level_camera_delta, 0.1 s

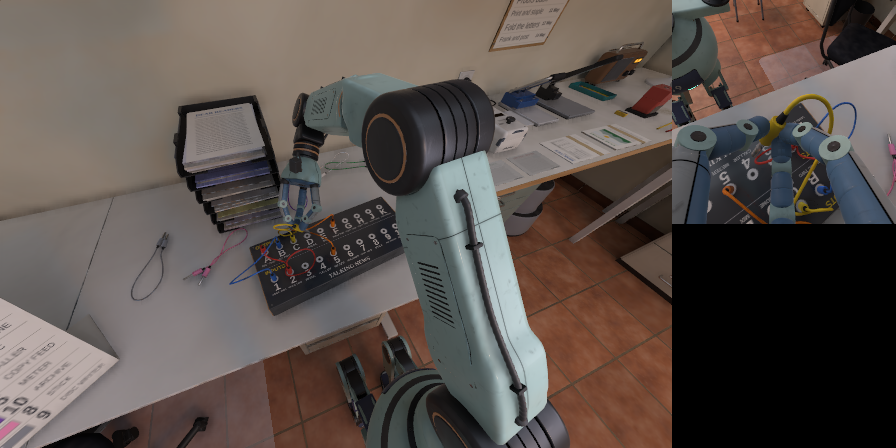R -95 408 323, -16 63 -76, -85 30 43, 6, tips 0 -22 145, 4 1 147, -6 1 147. Base. Camera 1394, 0 79 62, 100 0 0

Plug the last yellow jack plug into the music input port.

R491548496489491531511t500515493i477488482m524489483 B500500500
